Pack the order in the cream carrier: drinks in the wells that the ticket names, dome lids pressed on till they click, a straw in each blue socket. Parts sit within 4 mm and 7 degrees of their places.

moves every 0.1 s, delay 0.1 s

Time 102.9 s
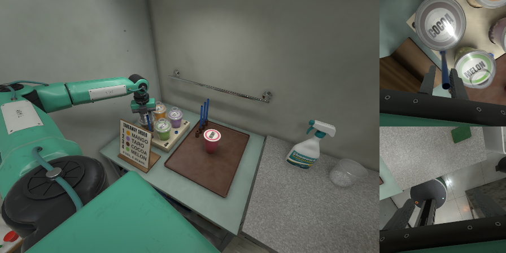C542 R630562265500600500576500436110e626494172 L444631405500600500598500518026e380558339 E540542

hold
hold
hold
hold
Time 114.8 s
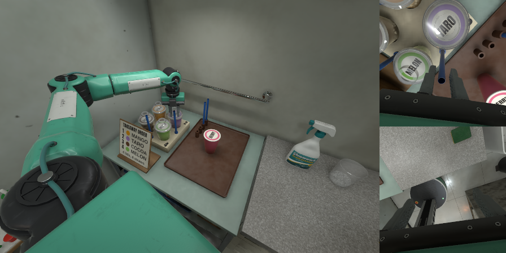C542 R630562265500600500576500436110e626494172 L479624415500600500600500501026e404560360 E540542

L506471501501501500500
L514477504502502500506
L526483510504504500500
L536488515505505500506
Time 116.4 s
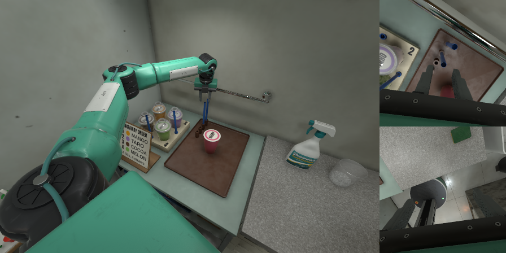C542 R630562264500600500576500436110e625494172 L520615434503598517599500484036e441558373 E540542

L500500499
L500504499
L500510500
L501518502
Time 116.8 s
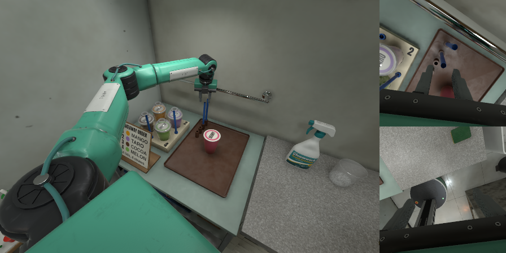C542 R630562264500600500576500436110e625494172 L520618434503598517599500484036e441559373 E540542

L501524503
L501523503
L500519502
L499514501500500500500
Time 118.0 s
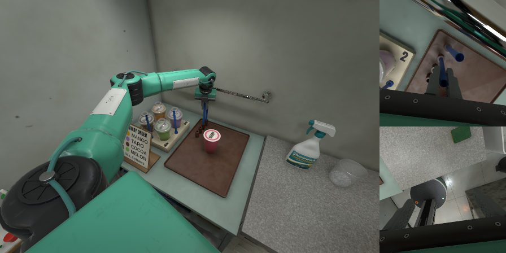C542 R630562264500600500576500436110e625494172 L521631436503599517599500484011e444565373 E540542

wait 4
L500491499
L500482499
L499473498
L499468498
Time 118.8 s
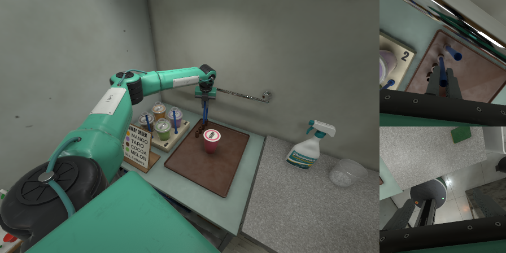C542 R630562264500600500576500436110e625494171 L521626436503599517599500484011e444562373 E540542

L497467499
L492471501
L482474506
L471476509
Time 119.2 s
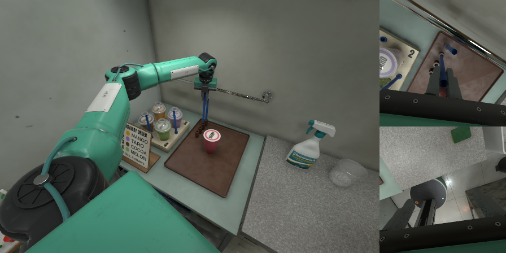C542 R630562264500600500576500436110e625494172 L518613437503599517599500484011e441557373 E540542

L462476512
L458476513
L456476513
L456478513
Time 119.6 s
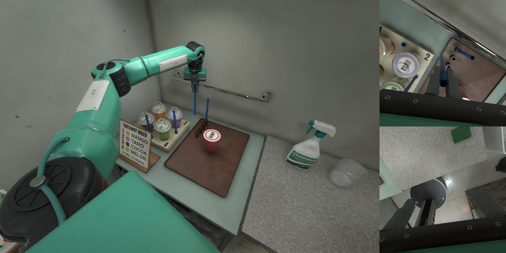C542 R630562264500600500576500436110e626494172 L502603443503599517599500484011e430554370 E540542

L456479513e482490494
L455480512e483491494
L455481510
L458485508
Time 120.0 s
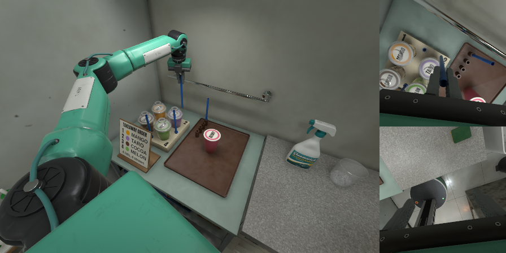C542 R630561265500600500576500436110e625494172 L482593449503599517599500484011e421550367 E540542

L466491505
L476498503
L487509501
L496518499
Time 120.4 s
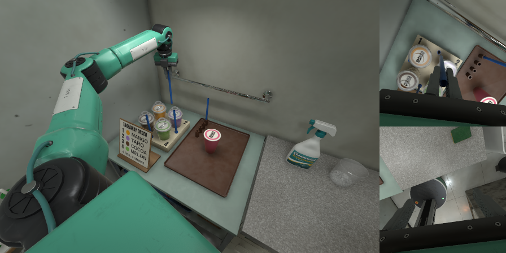C542 R630561265500600500576500436110e626494172 L469591451503599517599500484011e416551365 E540542

L500518498
L500513498501500500500
L500506498
hold
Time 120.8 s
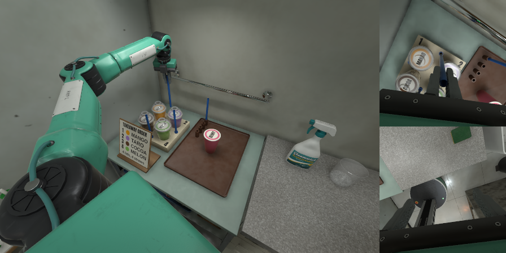C542 R630561265500600500576500436110e625494171 L469598451503598517599500484011e415553365 E540542

hold
hold
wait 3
L501499498
hold
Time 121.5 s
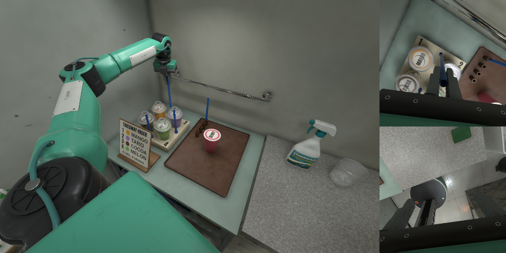C542 R630561265500600500576500436110e625494172 L469598451503598517599500484011e415553365 E540542

hold
hold
L499507498
L499517498
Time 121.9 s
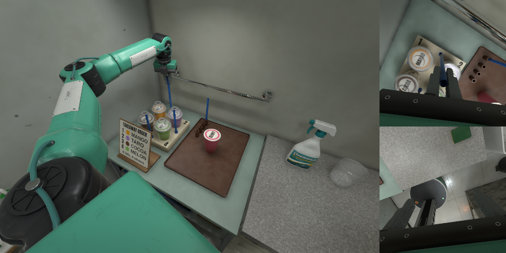C542 R630561265500600500576500436110e625494172 L469600451503598517599500484011e415553365 E540542

L499527498
L500533498
L500530498
L500522498
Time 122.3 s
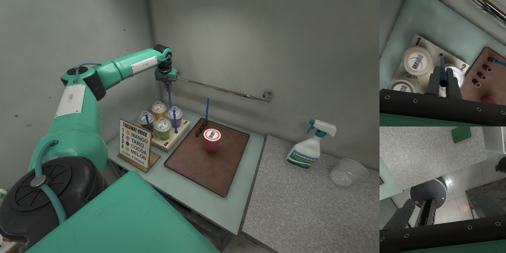C542 R630561265500600500576500436110e625494172 L469613451503598517599500484011e414558365 E540542

L500514498
L500509498
L500504498
hold
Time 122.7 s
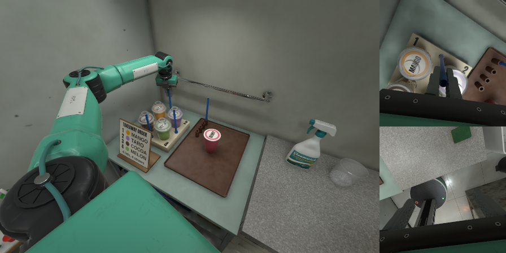C542 R630561265500600500576500436110e625494172 L469618451503598517599500484011e414559365 E540542

hold
hold
L500505499
L500513499
L500519498
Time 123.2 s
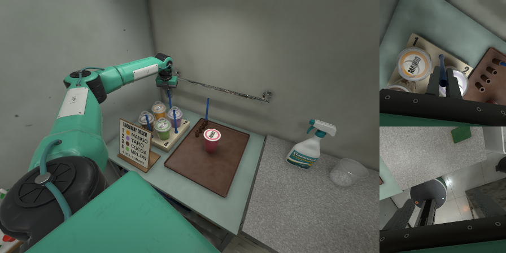C542 R630561265500600500576500436110e625494172 L469621451503598517599500484011e415560365 E540542

L500521498
L500517499
L500511499500500500515e506501503
hold
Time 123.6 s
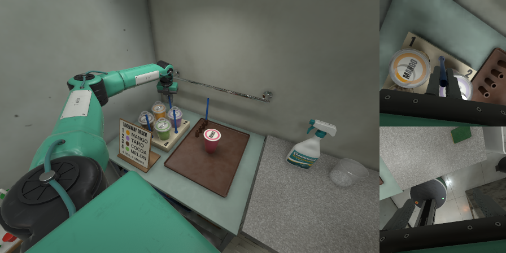C542 R630561265500600500576500436110e625494172 L469630451503599517599500484012e415562365 E540542

L500499498
hold
hold
hold
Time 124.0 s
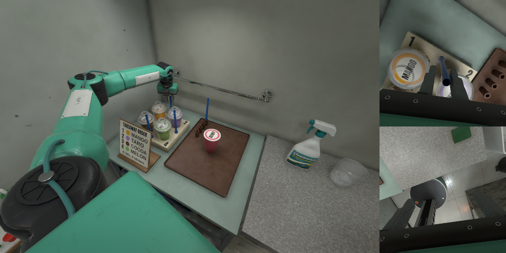C542 R630561265500600500576500436110e625494172 L469630451503598517599500484026e415562365 E540542

hold
hold
hold
hold
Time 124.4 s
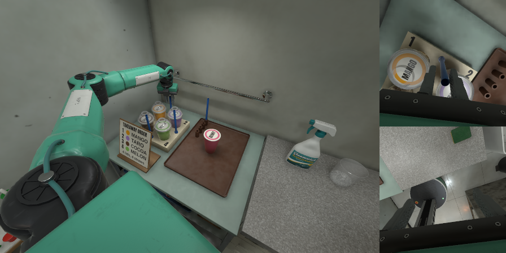C542 R630561265500600500576500436110e625494172 L469630451503598517599500484026e415562365 E540542

hold
hold
hold
hold
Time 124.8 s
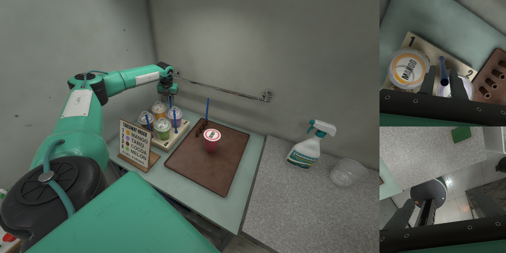C542 R630561265500600500576500436110e625494172 L469630451503598517599500484026e415562365 E540542

hold
hold
L500490497
L499481495
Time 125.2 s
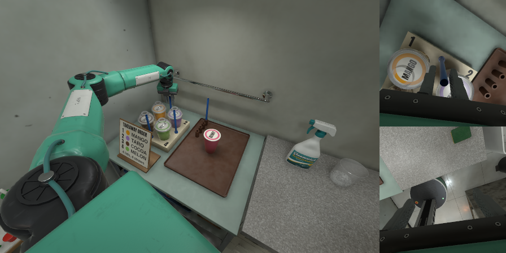C542 R630561265500600500576500436110e625494172 L469628451503598517599500484026e415561365 E540542

L499471494
L500467493500498500500
L504472492498490500500
L510481492496480500503
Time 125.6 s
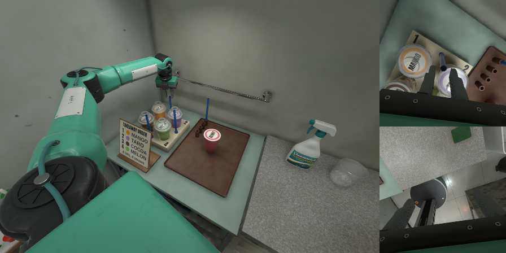C542 R630561265500600500576500436110e626494172 L469617448502599516600500490026e413558364 E540542

L514488493495473500500
L515493494494469500500
L517495494494467499500
L519495493495467498503
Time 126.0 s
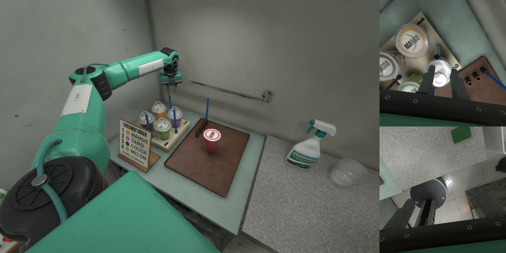C542 R630561265500600500576500436110e625494172 L476613446497600508594500535029e421557367 E540542

L521496492495467497500
L522496493495467497500
L525497493496467496500e520499506
L526497494497467495503e517499506
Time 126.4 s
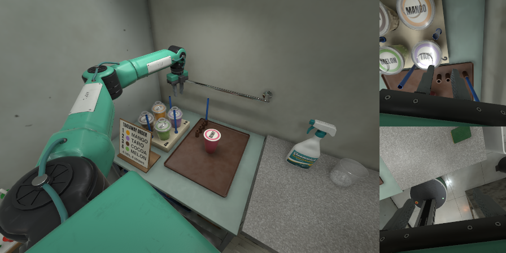C542 R630561265500600500576500436110e625494172 L486612444500600500565500576032e429557370 E540542

L526497494497467495500e515500504
L527498494497467495500
L528498494498467494500
L528498495499467494500
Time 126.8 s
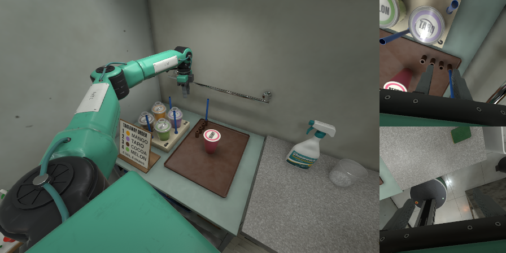C542 R630562264500600500576500436110e625494172 L498613442509600498520500598035e433558371 E540542

L527497496500467494500
L526498496501467494500
L525499496501467494500
L524499497501467494500
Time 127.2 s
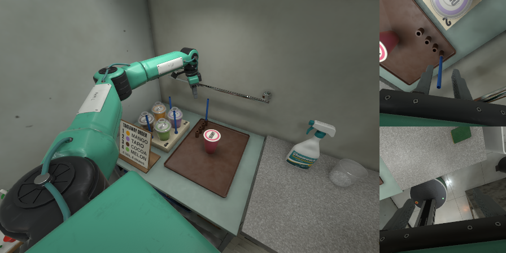C542 R630562264500600500576500436110e625494172 L510612441517598506470500595035e434559371 E540542

L522500498502467495500
L521500499503467495500
L519501499504467496500
L517502499504468496500e510497502
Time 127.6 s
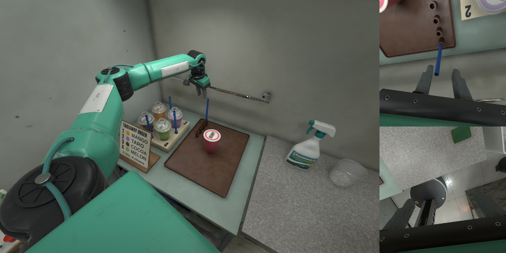C542 R630562264500600500576500436110e625494172 L519613441518596519428500569035e436560372 E540542

L515503500504476497500
L511504500502486499500
L506504499501494499500
hold
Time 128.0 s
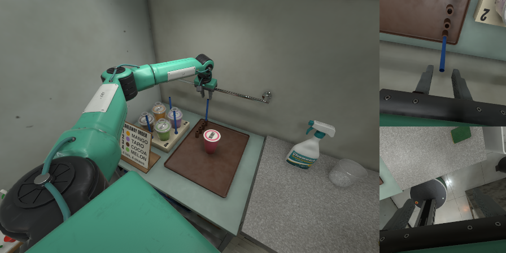C542 R630562264500600500576500436110e625494172 L524615441515595527413500549035e440560372 E540542

L498499499500500500500
hold
L500499499
L500504501
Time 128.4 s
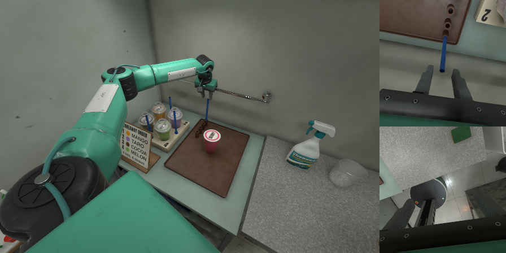C542 R630562264500600500576500436110e626494172 L524615441515595527413500549035e440560372 E540542

L500510503
L501517506
L502522507
L503522506
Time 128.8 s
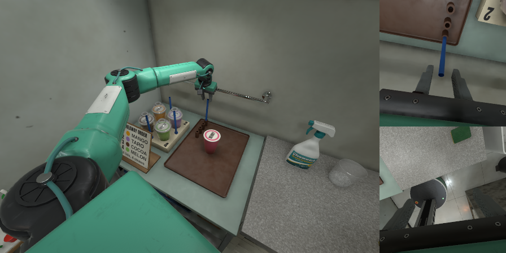C542 R630562264500600500576500436110e625494172 L525623444515595527413500549035e443563373 E540542

L503518504
L502513503
L501509502
L500504500
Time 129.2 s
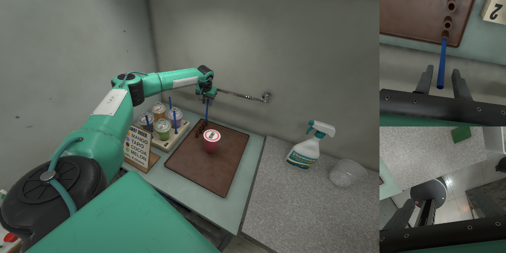C542 R630562264500600500576500436110e625494172 L526630446515595527413500549035e445566373 E540542

hold
hold
L499499499500499500474
hold
hold
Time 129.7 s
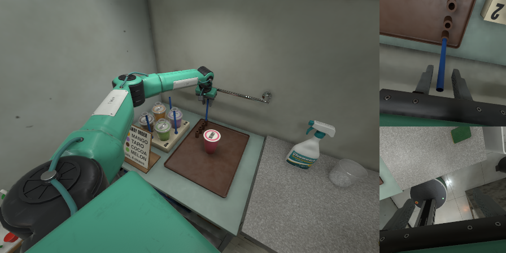C542 R630562264500600500576500436110e625494172 L526630446515595527413500549023e446566373 E540542

hold
hold
L500498499500501500497
hold
hold
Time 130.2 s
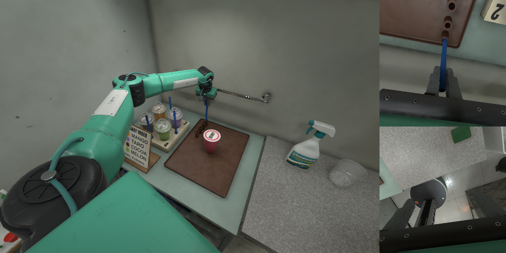C542 R630562264500600500576500436110e625494172 L526630446515595527413500549011e446566373 E540542

hold
L499490498
L499481498
L499472499
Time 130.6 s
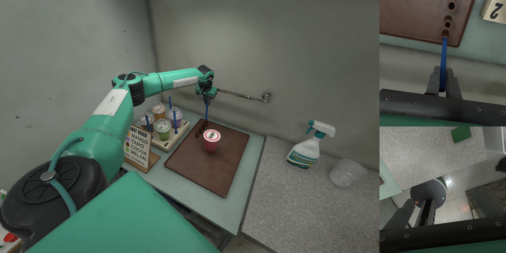C542 R630562264500600500576500436110e625494171 L526626446515595527413500549011e445565373 E540542

L499468498
L495474495
L488482492
L476485490
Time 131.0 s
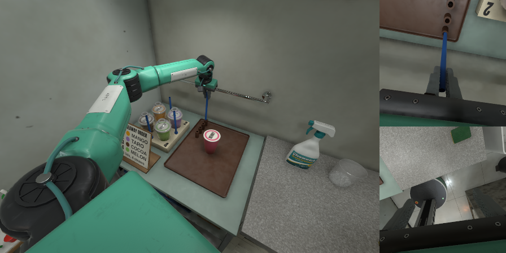C542 R630562264500600500576500436110e625494172 L523616444515595527413500549011e441560373 E540542

L466481490
L462472495
L462465500500500500500
L462462503
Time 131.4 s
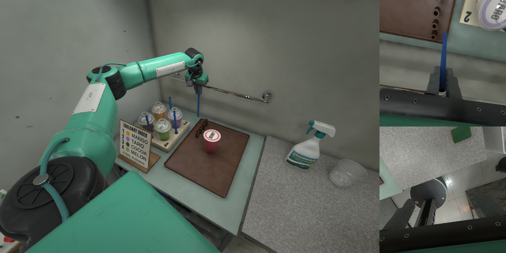C542 R630562264500600500576500436110e626494172 L508605443515595527413500549011e427557369 E540542

L461462504
L459464503e479487492
L457467501
L454471499
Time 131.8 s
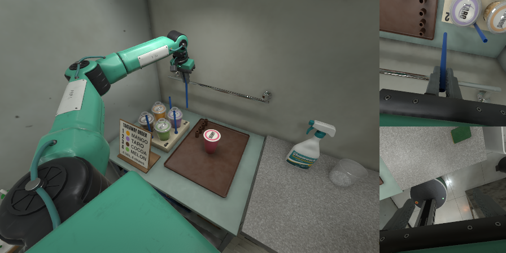C542 R630561265500600500576500436110e625494172 L490588444515595527413500549011e415551365 E540542

L451477496
L449483494
L448489494
L447495494
